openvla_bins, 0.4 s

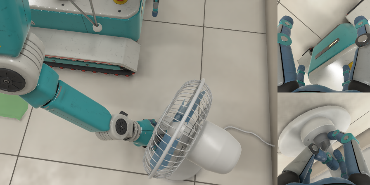R 65 142 783, 64 24 74, 77 -22 -60, 1, tips 0 23 85, 19 0 124, 0 38 123, -20 0 125. L 57 -297 715, 0 33 94, -14 94 -33, 126, tips 0 73 123, 73 0 123, 0 -73 123, -73 0 123. Camera 839, -1 -33 -94

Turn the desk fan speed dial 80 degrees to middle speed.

128 127 128 128 150 182 4 128 128 128 126 128 127 128 128 128 128 128 128 128 128 128 128 128 128 255 128 128 128 128 128 128 128 128 128 128 128 128
